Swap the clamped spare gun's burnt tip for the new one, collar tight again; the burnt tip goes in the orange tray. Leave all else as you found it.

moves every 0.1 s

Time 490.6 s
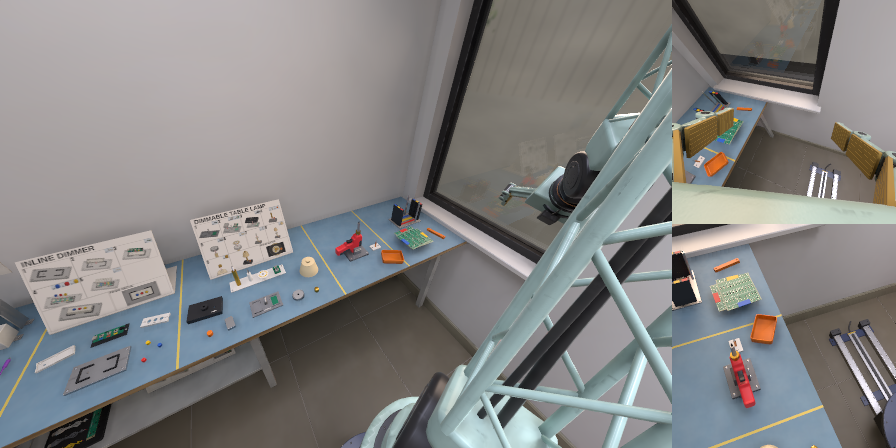C536 R654594392543569559565522427176e568442292

R500500500500500500460
R495502504499500501460
R488504510499500502460
R478507518498499504460
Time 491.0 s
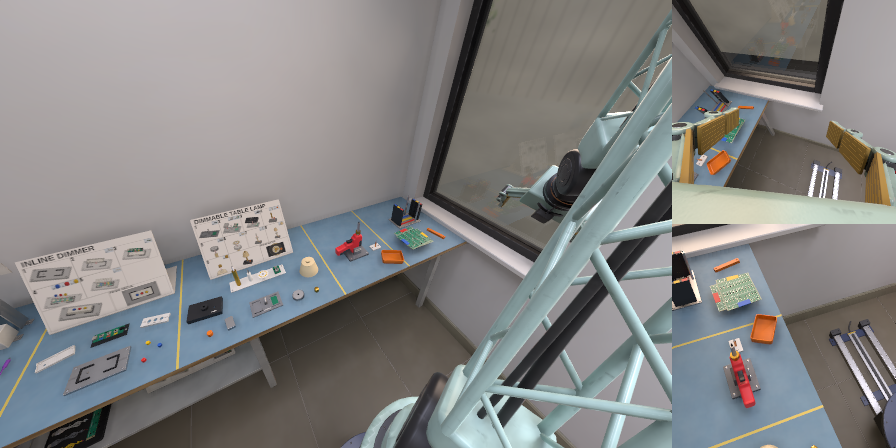C536 R651596395541570558565522427155e568442293

R469510524496499506460
R462512529495499508460
R458514533495499508460
R457515534494499508460
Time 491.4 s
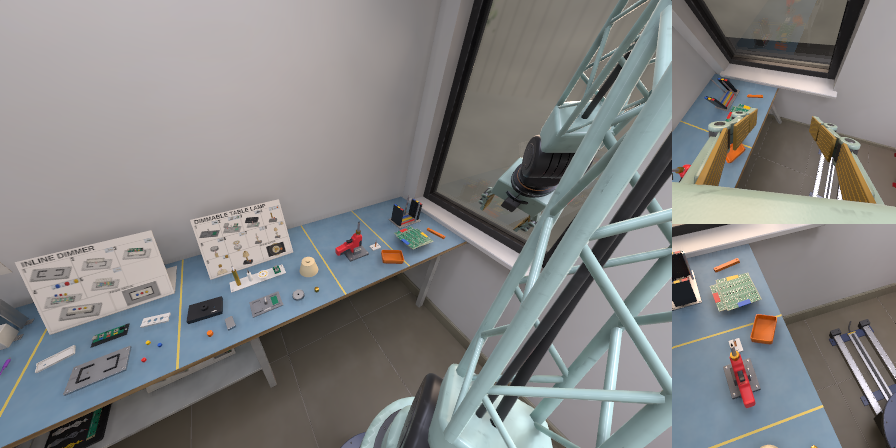C536 R636600407534578553563523426097e565443299

R456517534494499508465
R454517535494500508500
R453518535495500507500
R450519536495500507500
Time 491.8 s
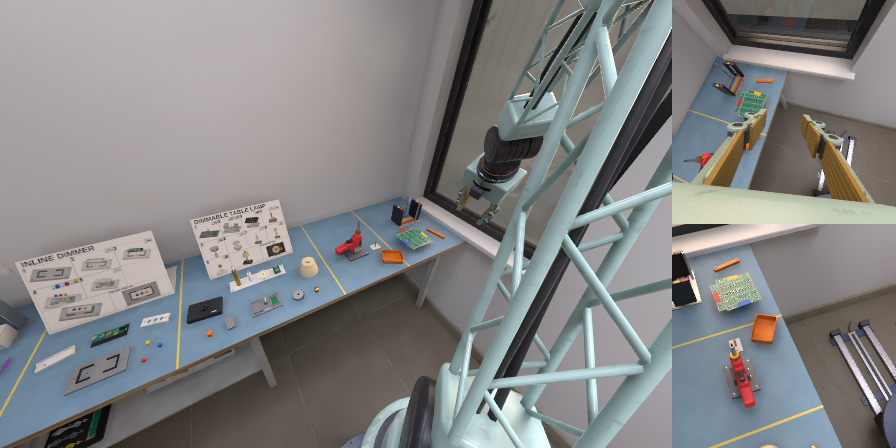C536 R619606420526586545560522423069e564445310

R452518535494500507500
R453517533494500507500
R454516534494501507500
R455516534494501507500
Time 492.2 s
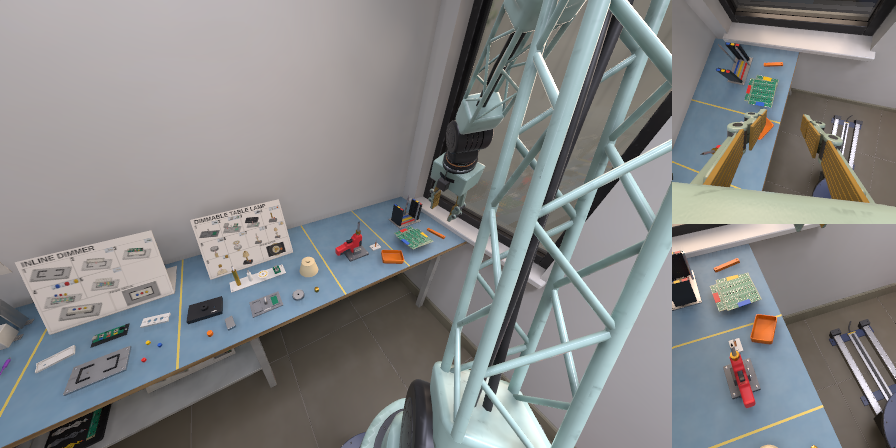C536 R600612435520591535556519419069e560450324

R456515533494501507500
R457515533495502507500
R458515533495503507500
R458515533494503506500
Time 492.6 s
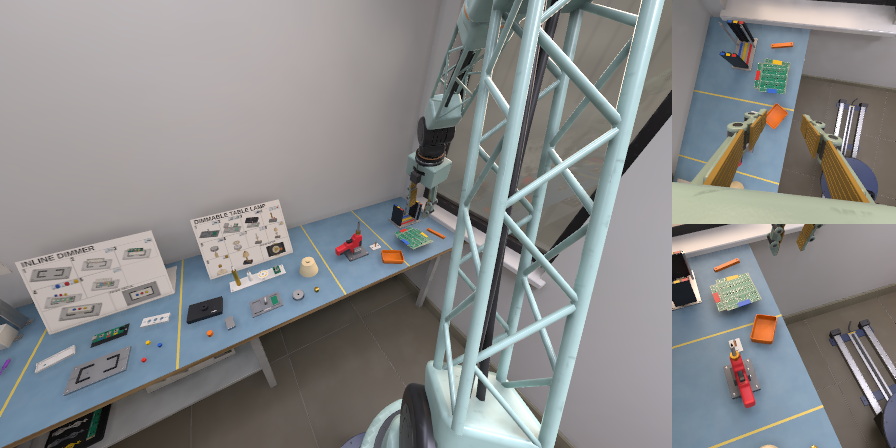C536 R582618448514596526551515415069e555456339

R458515534494503506500
R458514533495503506500
R458514533495503506500
R458515533495504505500
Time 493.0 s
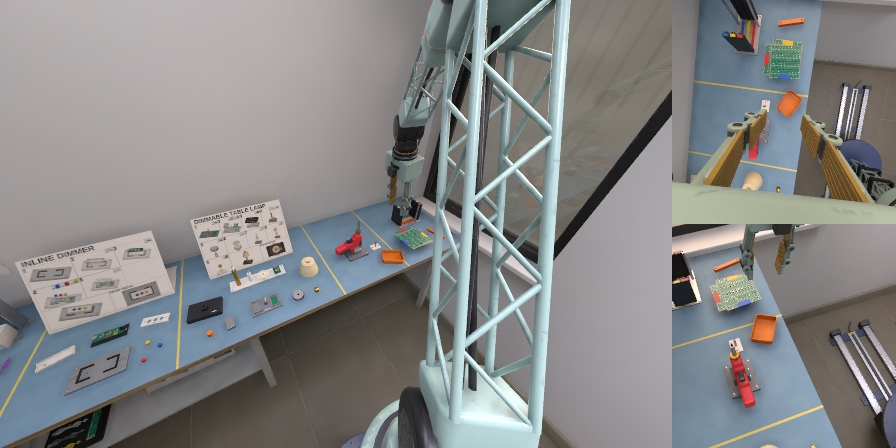C536 R565624462509598515545510411069e550465355

R459515534495504505500
R459515533495504505500
R460514533496504504500
R459514533496505504500
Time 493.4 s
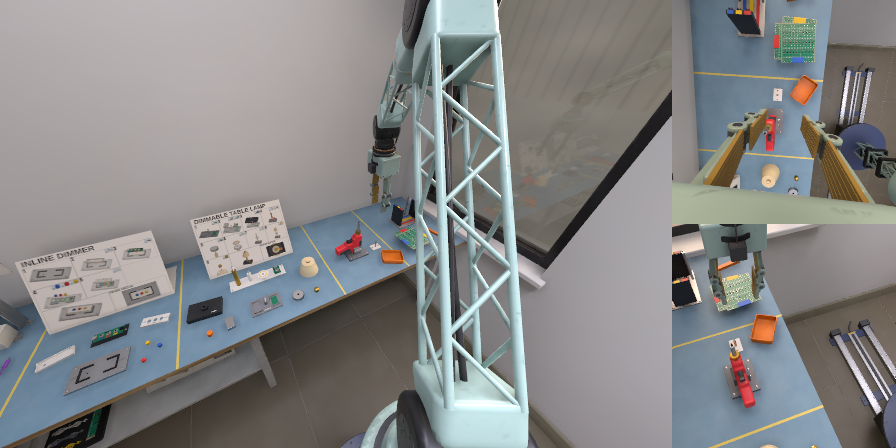C536 R548630475505600506539504408069e543477371

R459514533496505504500
R462518531496504504500
R468522526497503504500
R478525519
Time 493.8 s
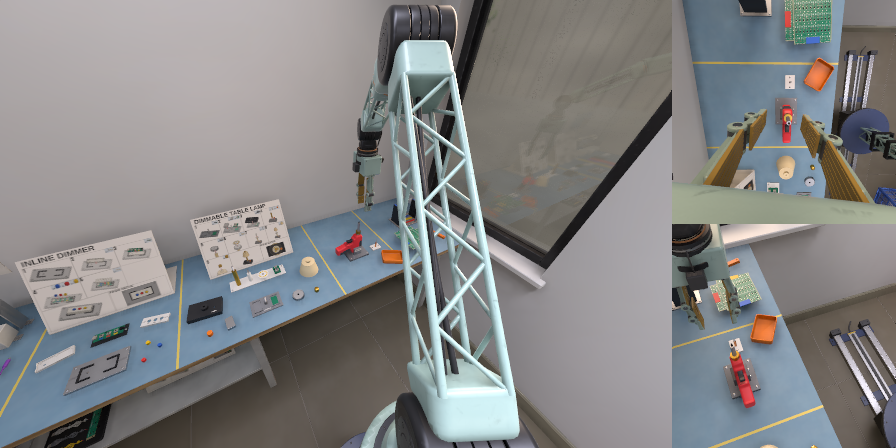C536 R532637487502600498533498406069e536491385

R489525511501501502500
R496521504
R500515501
R501509500502500501500
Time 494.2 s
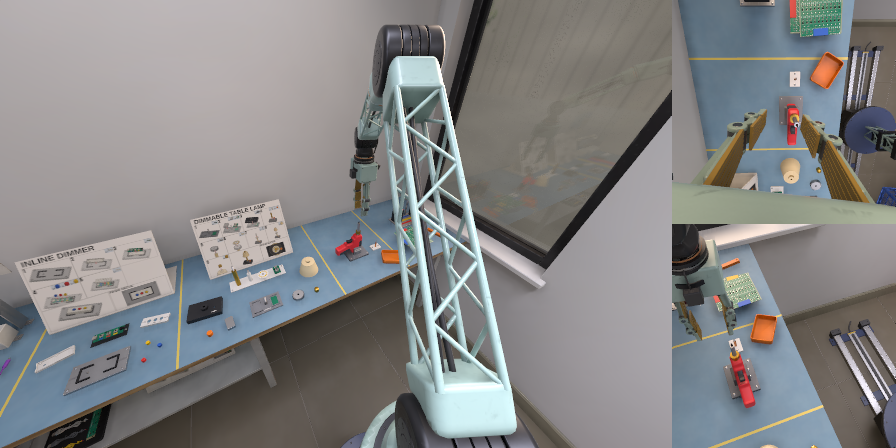C536 R530645489501600499533499406069e534497390

R501504500
R500503500
hold
R500500500
hold
R500500500500500500473
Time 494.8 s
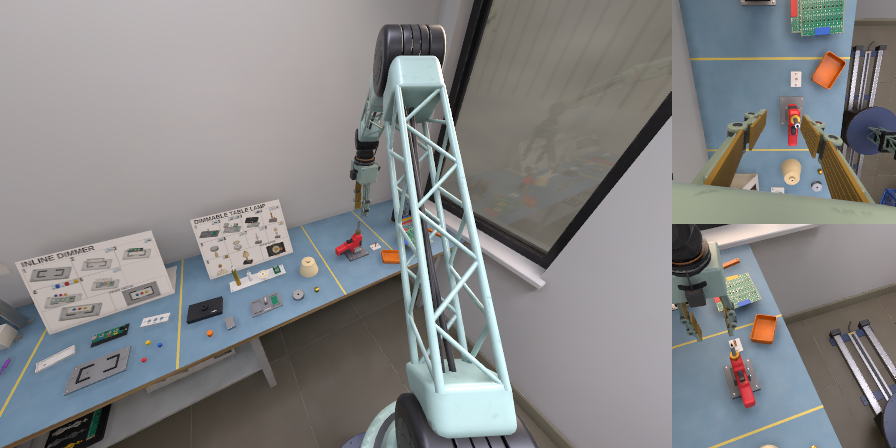C536 R530646489500600500533500406069e535497390

R499502497500502500500
R498504493500505500500
R497507487500509500500
R496511483500513500500
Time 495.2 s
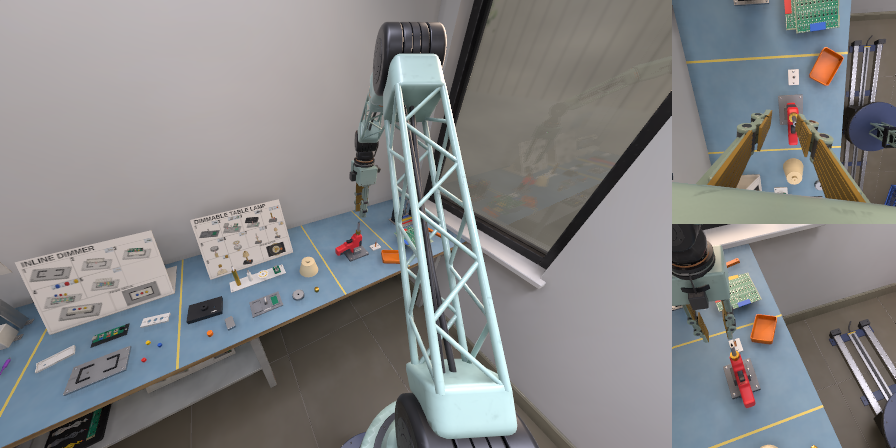C536 R530648486500600500526500403043e534496389

R495516480500516500500
R495519481500517500500
R497522487500517500500
R499524494499515500500
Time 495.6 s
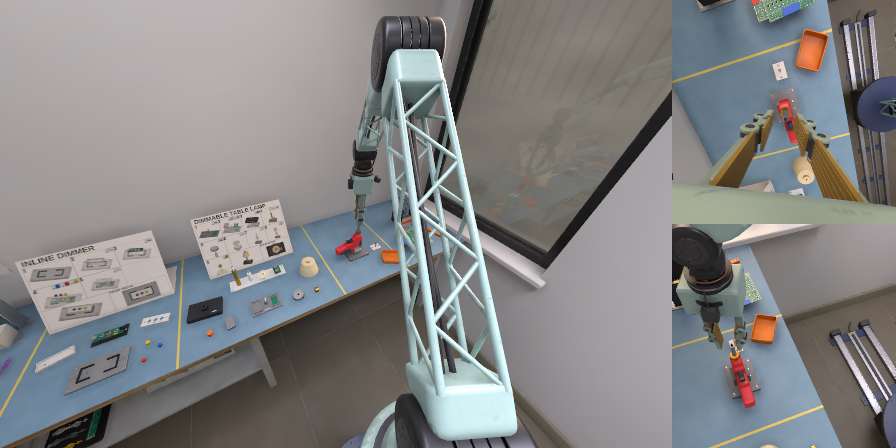C536 R528655479500600501502501400042e533495388

R500524499499514500500
R500521501500512500500
R500516500500510500500
R500513500500508501500
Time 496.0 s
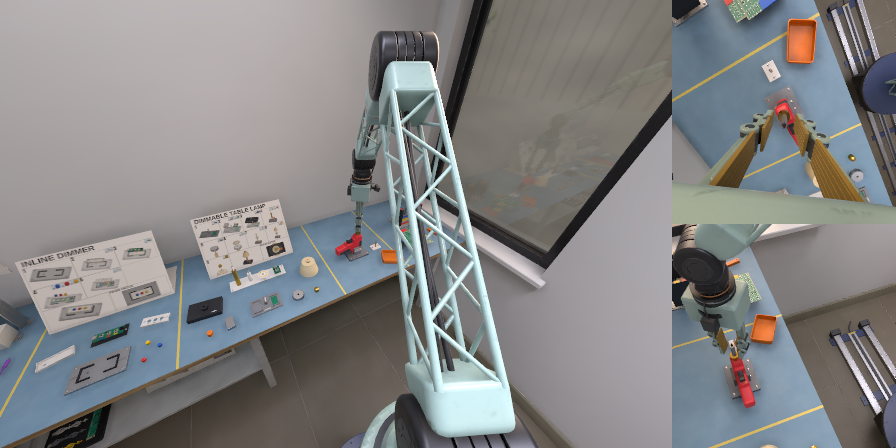C536 R528663479500600500486500401042e533500392

R500512500500505501500
R501511500501502500500
R500512500
R500512500
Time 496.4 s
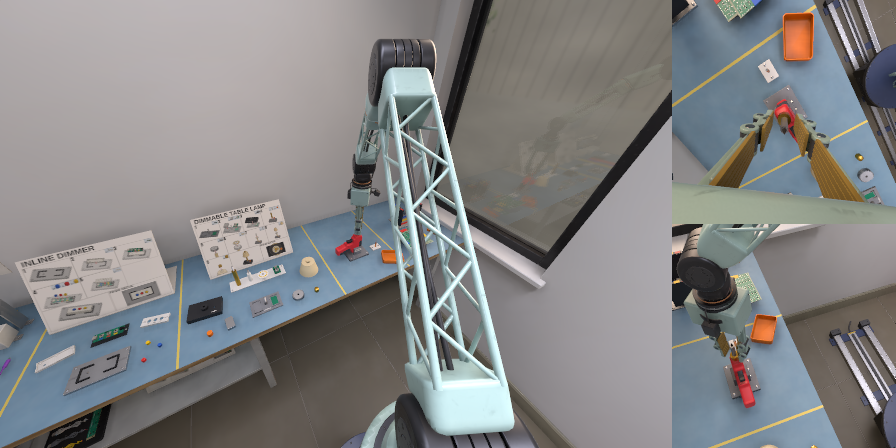C536 R528669479500600500480500402042e533502394

R500508500
R500504500
hold
R500500499500500500460
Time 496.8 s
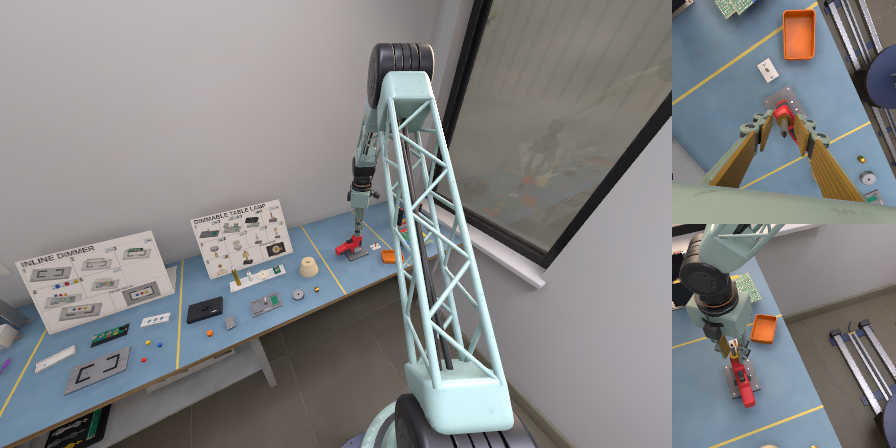C536 R528672479500600500480500402042e533504395

R500500500500500500460
R500500500500500500460
R500500500500500500463
hold
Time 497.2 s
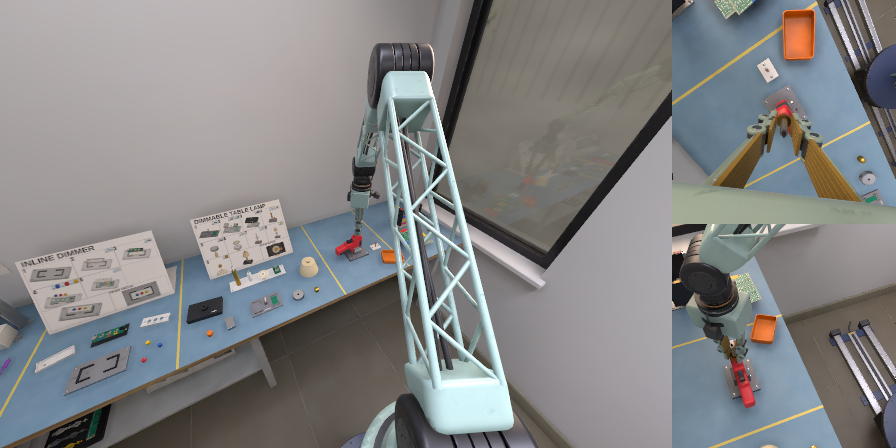C536 R528672479500600500480500402026e533503395

hold
hold
hold
R500500500500487500500
R500500500500473500500
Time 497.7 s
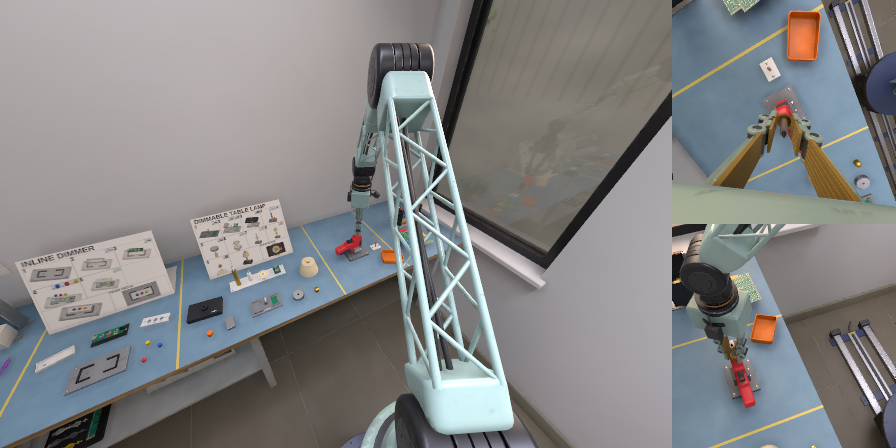C536 R528672479500600500492500400026e533503395

R500499500500463500500
R500499500500460500500
R500499500500459500500
R500500500500459500500
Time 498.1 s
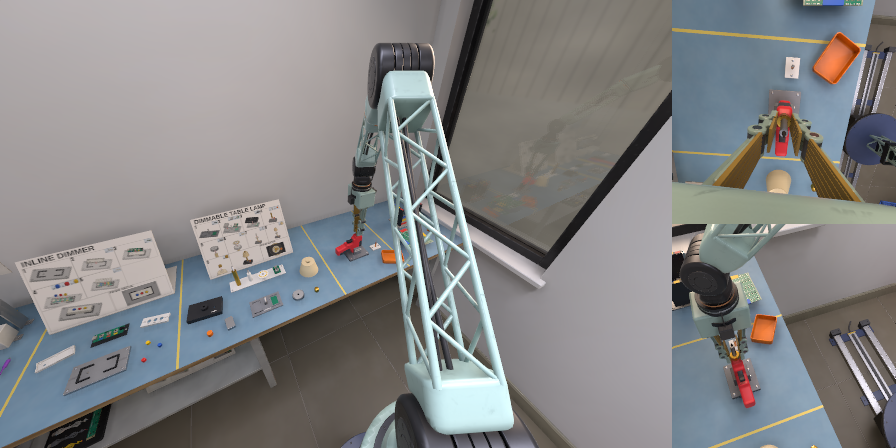C536 R528671478500600500547500412026e533503395

R500500500500458500500
R500500500500459500500
R500500500500459500500
R500500500500459500500
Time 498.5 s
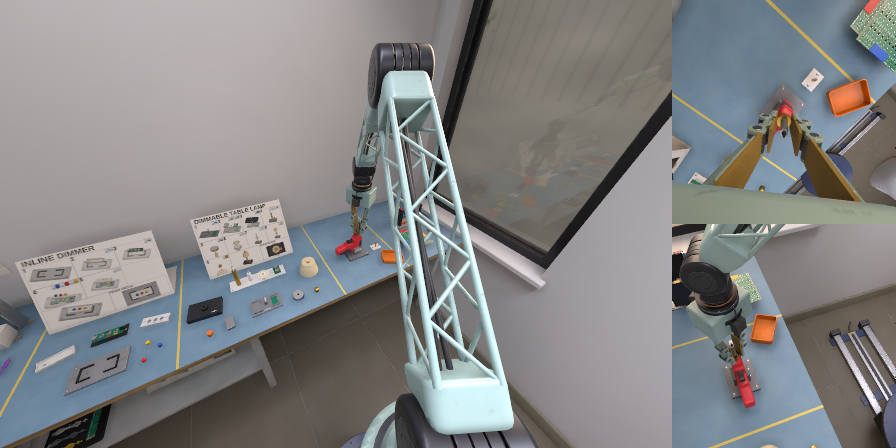C536 R528671478500600500589500454026e533503395

R500500500500463500500
R500500500500471500510
R500500500500484500507
hold
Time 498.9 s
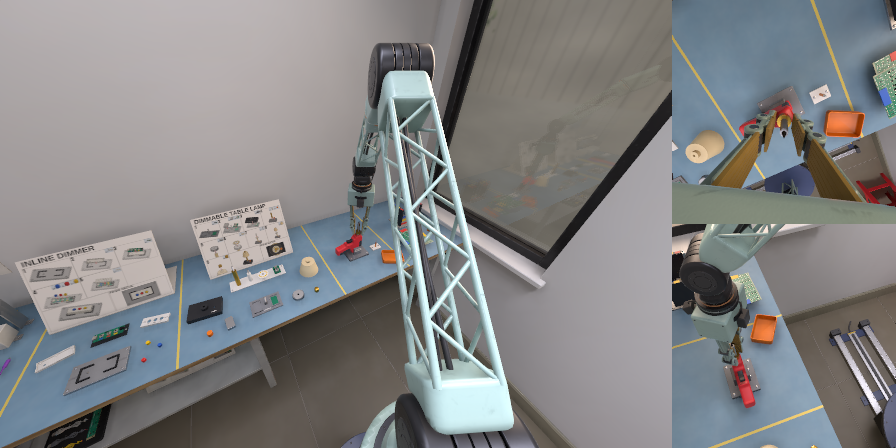C536 R528671478500600500599500487033e533503395

hold
R500500500500504500500
R500500500500515500500
R500500500500528500500
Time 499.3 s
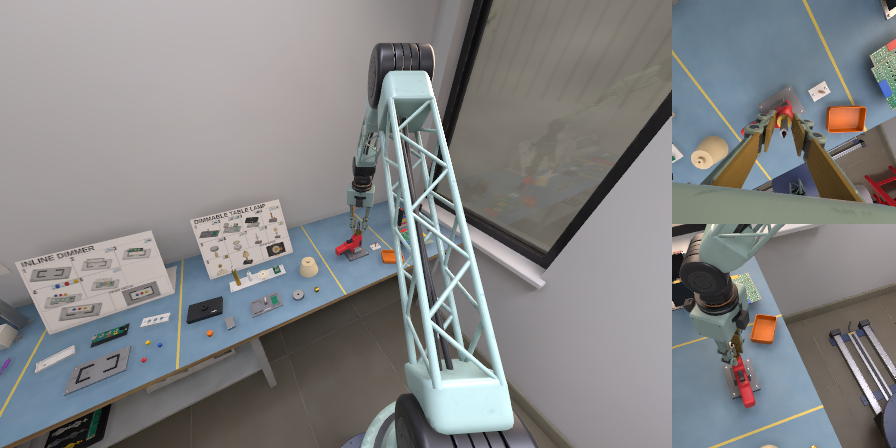C536 R528671478500600500597500474033e533503395

R500500500500537500500
R500500500500541500500
R500500500500542500500
R500500500500543500500
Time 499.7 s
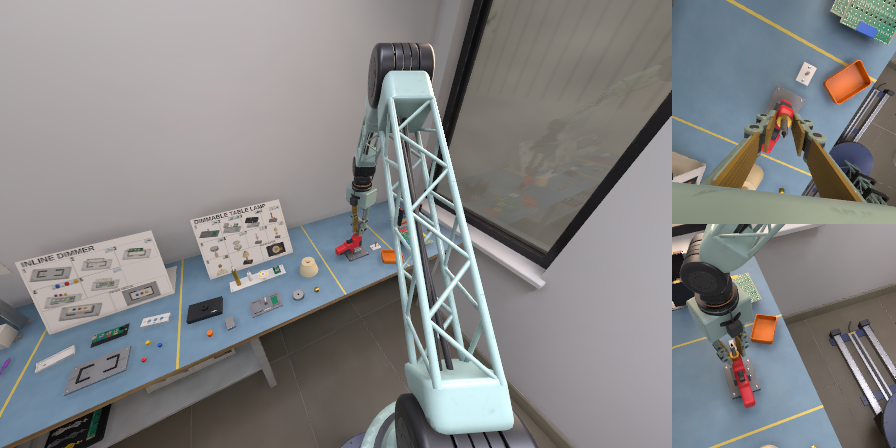C536 R528671478500600500565500424033e533503395

R500500500500543500500
R500500500500542500500
R500500500500543500500
R500500500500543500500
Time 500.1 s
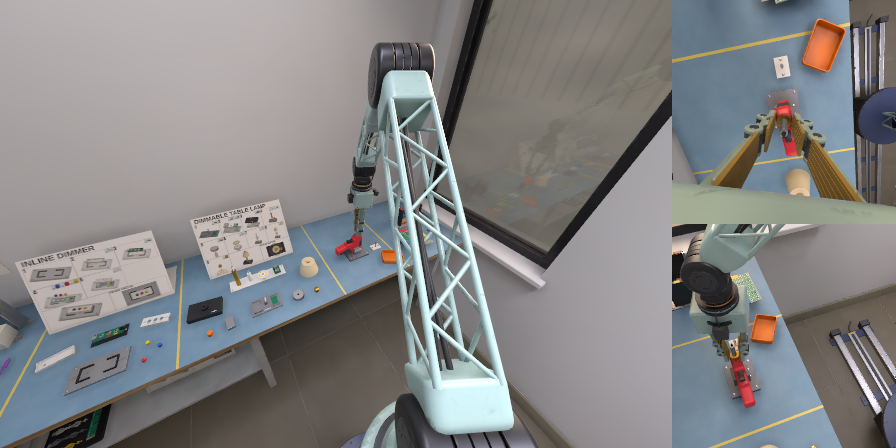C536 R528671478500600500508500400033e533503395

R500500500500542500500
R500500500500542500500
R500500500500542500500
R500500500499543500500
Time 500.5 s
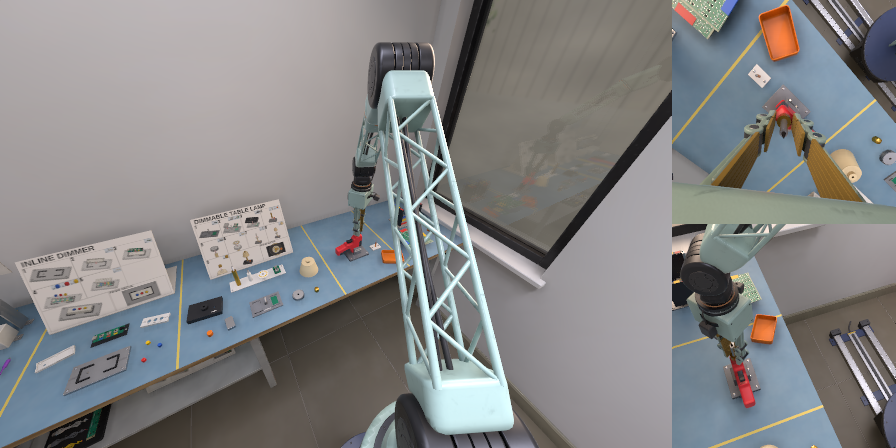C536 R528671478500600500449500414033e533503395

R500500500499543500500
R500500500500542500500
R500500500500542500500
R500499500500542500500
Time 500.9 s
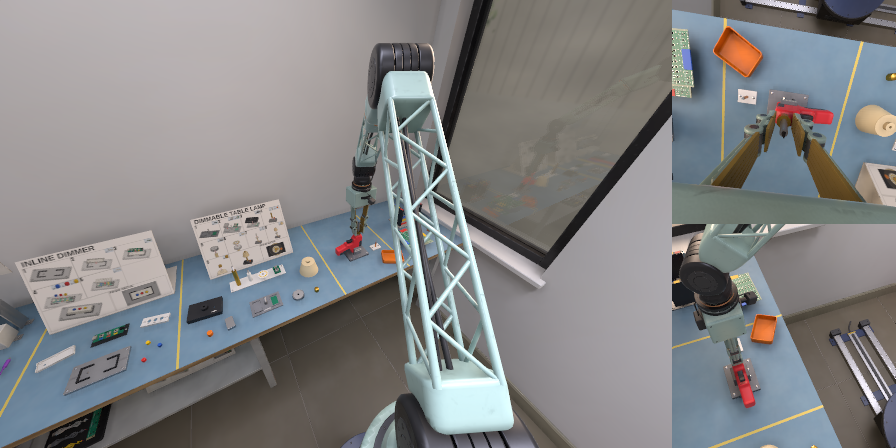C536 R528671479500600500408500460033e533504395

R500500501500542500500
R500500500500543500500
R500500500500543500500
R500500500500543500500
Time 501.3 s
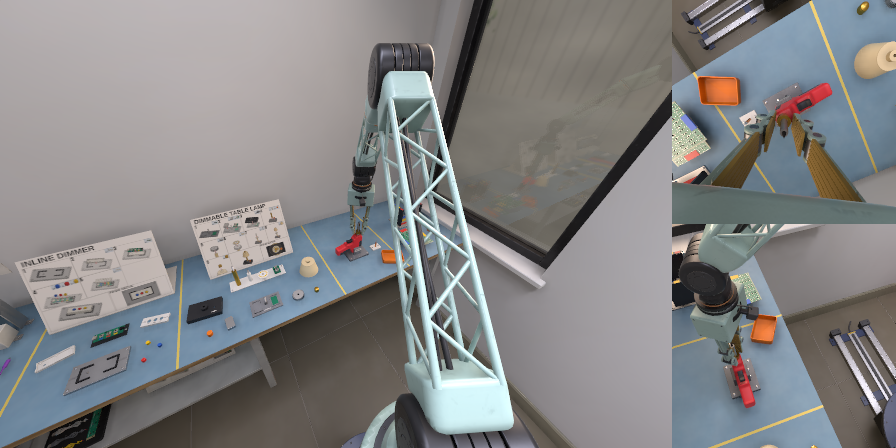C536 R528671479500600500401500514033e533504395

R500500500500542500500
R500500500500542500500
R500500500500542500500
R500500500500542500500
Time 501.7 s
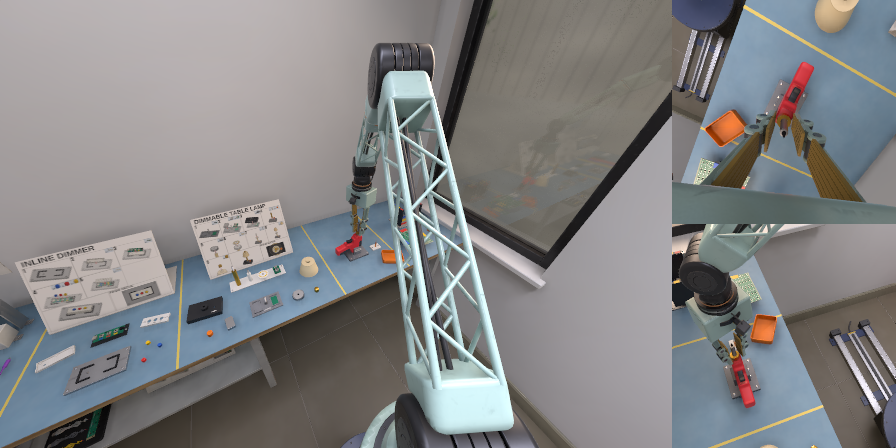C536 R528671479500600500433500574033e533503395

R500500500500543500500
R500500500500543500500
R500500500500542500500
R500500500500542500500
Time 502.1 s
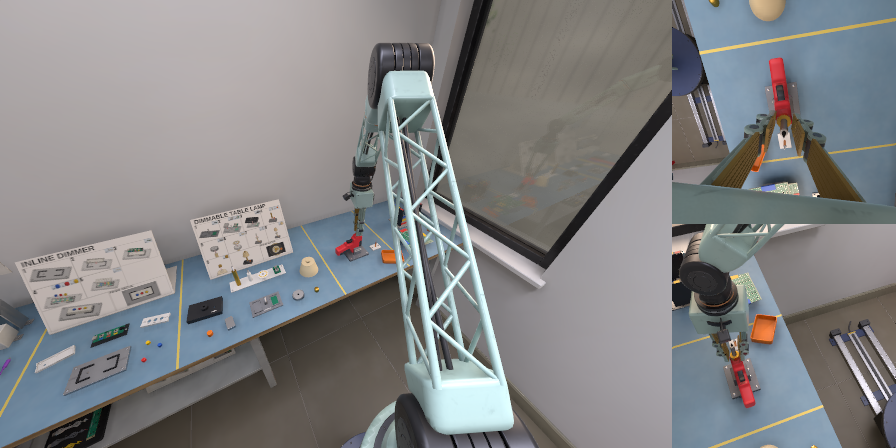C536 R528671479500600500489500599033e533503395

R500501500500543500500
R500500500500543500500
R500500500500542500500
R500500500500542500500
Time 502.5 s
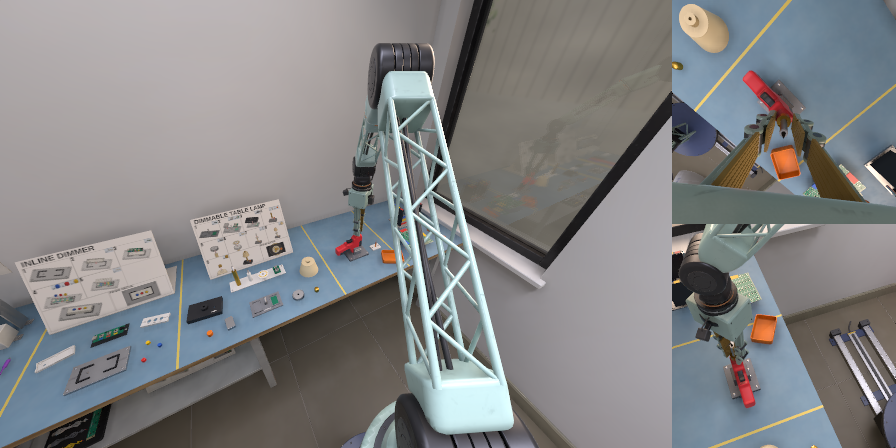C536 R528671479500600500549500587033e533504395

R500500500500543500500
R500500500500543500500
R500500500500541500500
R500500500500537500500
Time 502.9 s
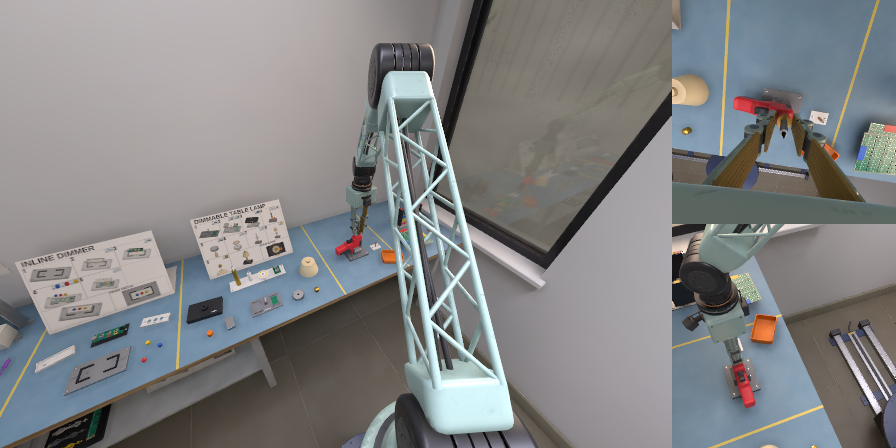C536 R528671479500600500590500543033e533504395

R500500500500530500467
R500500500500516500500
hold
hold
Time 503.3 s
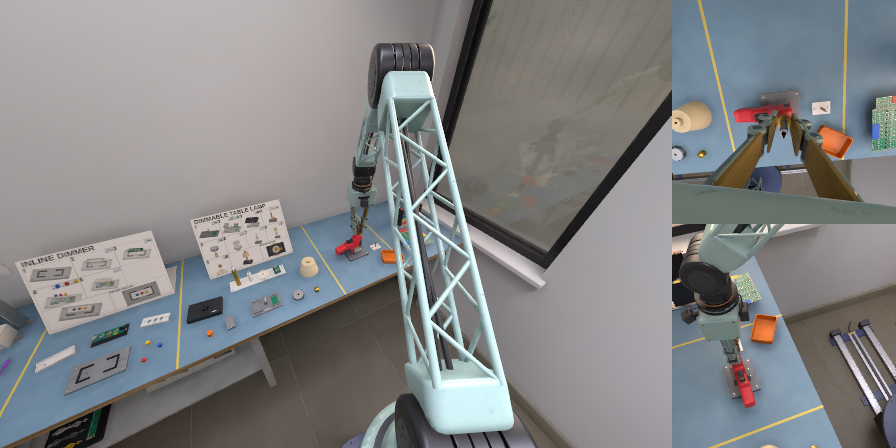C536 R528671479500600500597500524025e533504395

hold
R500500500500500500500
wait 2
R500500500500487500500
R500500500500473500500
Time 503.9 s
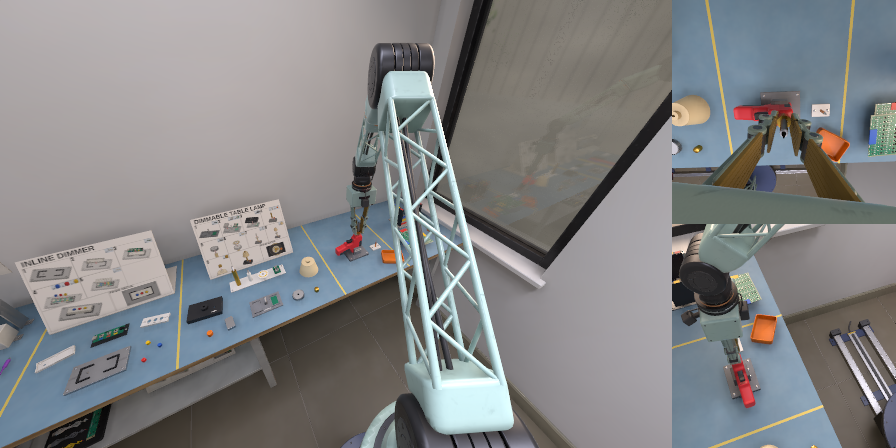C536 R528671479500600500594500535025e533504395

R500500500500464500500
R500500500500460500500
R500500500500458500500
R500500500500457500500
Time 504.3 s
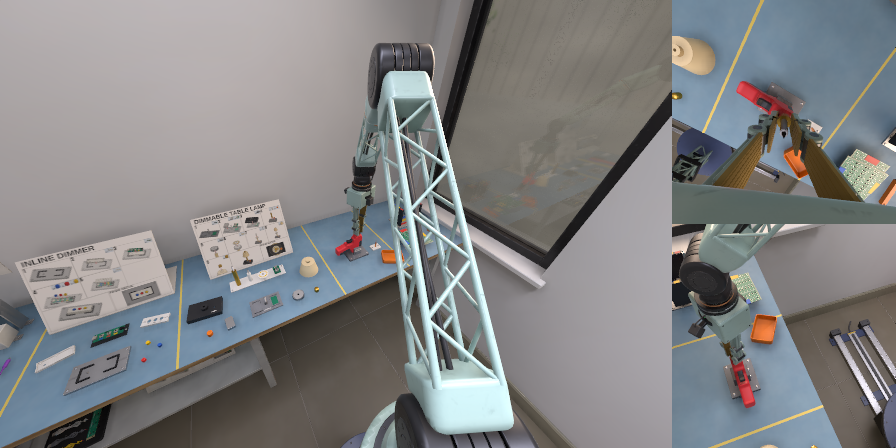C536 R528671479500600500558500581025e533504395

R500500500500457500500
R500500500500458500500
R500500500500458500500
R500500500500458500500
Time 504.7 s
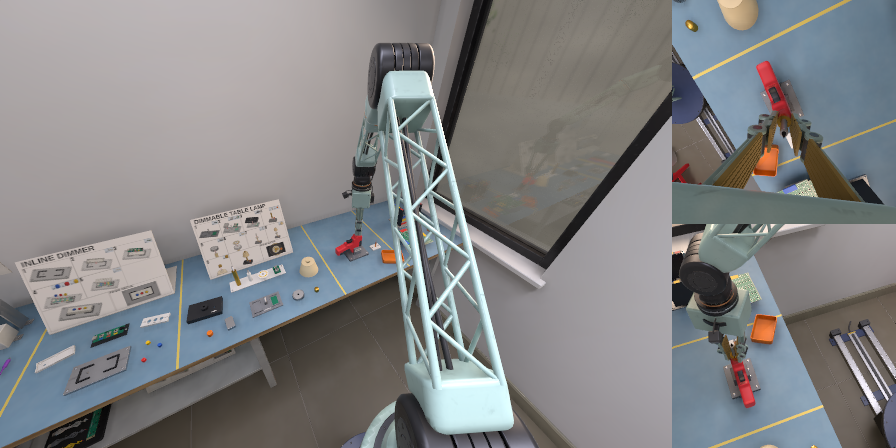C536 R528671479500600500500500600025e533503395

R500500500500457500500
R500500500500457500500
R500500500500457500500
R500500500500458500500
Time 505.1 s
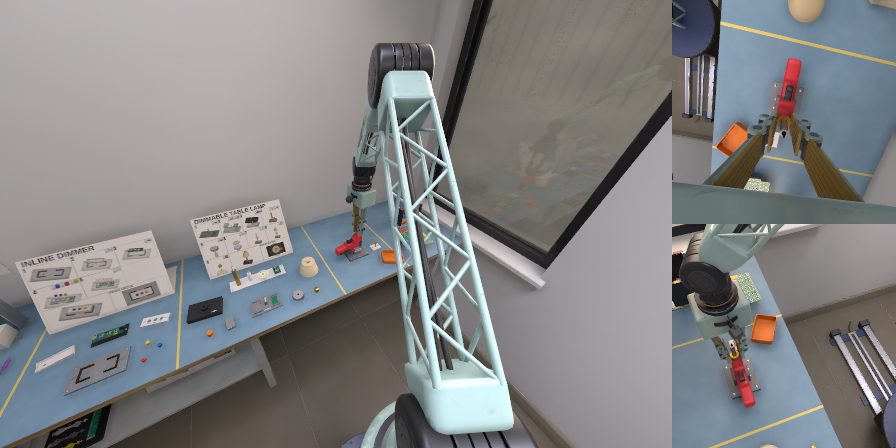C536 R528671479500600500441500581025e533503395

R500500500500457500500
R500500500500458500500
R500500500500458500500
R500500500500458500500
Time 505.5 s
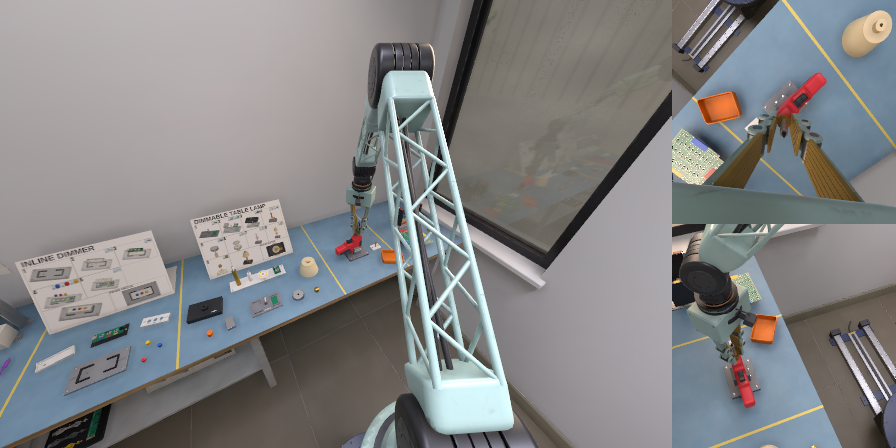C536 R528671478500600500405500532025e533503395

R500500500500457500500
R500500500500457500500
R500500500500457500500
R500500500500457500500
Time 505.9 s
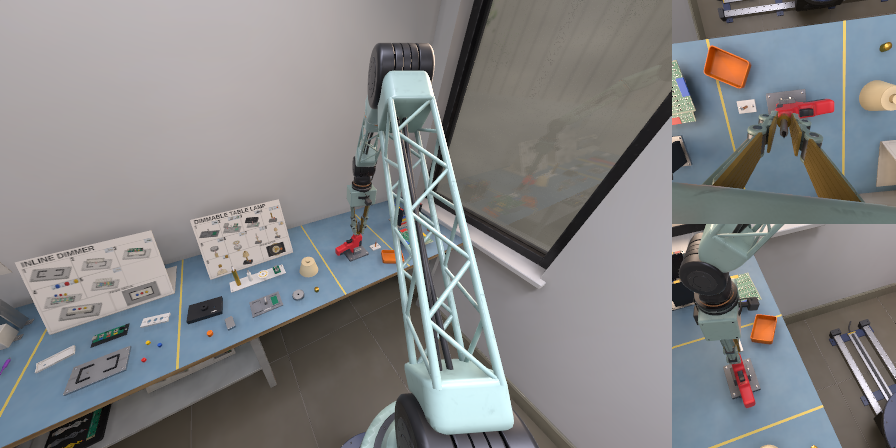C536 R528671478500600500402500478025e533503395

R500500500500458500500
R500500500500458500500
R499500500500458500500
R499500500500457500500
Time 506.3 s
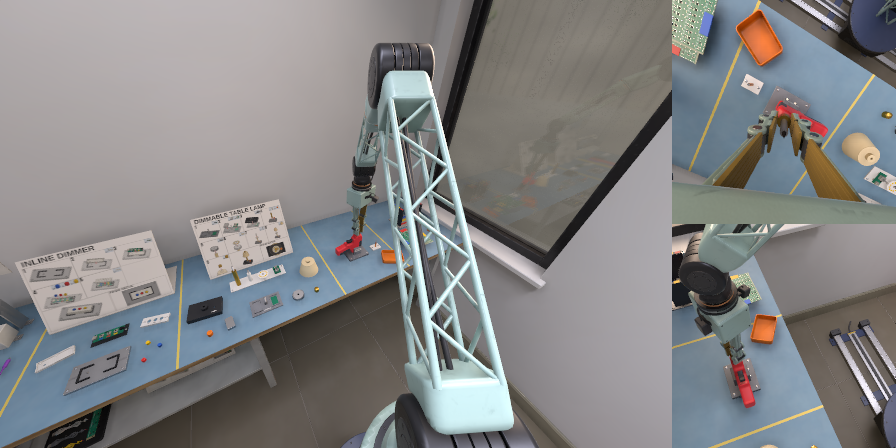C536 R528671478500600500439500420025e533503395

R500500500500457500500
R500500500500457500500
R500500500500458500500
R499500500500458500500
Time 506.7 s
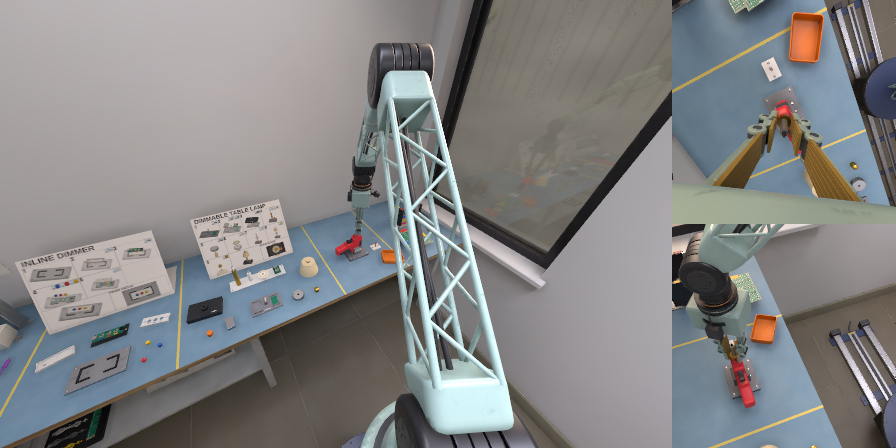C536 R528671479500600500497500400025e533503395

R499500500500458500500
R499500500500457500500
R500500500500457500500
R500500500500458500500
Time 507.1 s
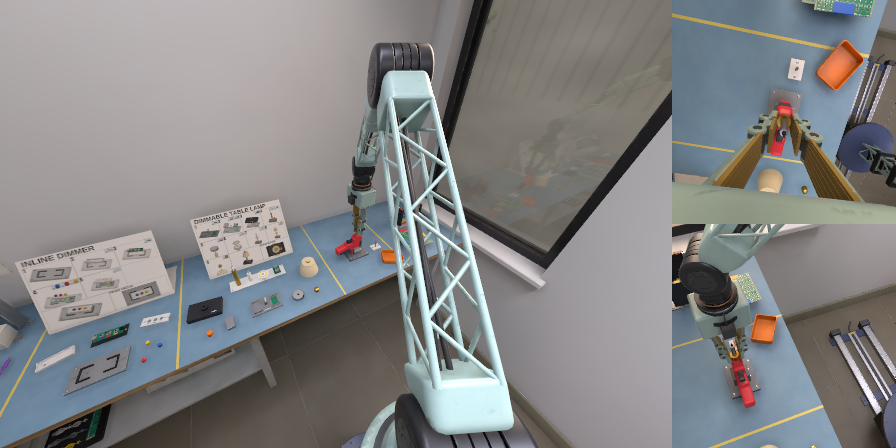C536 R528671479500600500556500417025e533503395

R500500500500458500500
R499500500500457500500
R499500500500458500500
R499500500500462500500
